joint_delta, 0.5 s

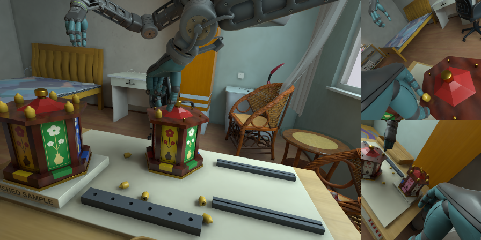R joints 35 49 -22 87 82 -80 -46, 571 -339 1145, 0 0 -100, 50 87 0, 63, tips 15 8 124, 23 86 125, 6 86 126, -10 40 66. L joints 64 55 -92 101 97 -41 -47, 465 160 1007, 0 0 -100, -17 98 0, 14, tips 15 -26 125, 15 -68 125, 7 -43 74, -10 -40 66. Torso joints 552. Base. Camera 727 579 1143, -57 -75 -34, -81 58 8

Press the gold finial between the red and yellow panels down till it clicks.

L494502501498502506497501t500500500i500500500m500500500r500500500
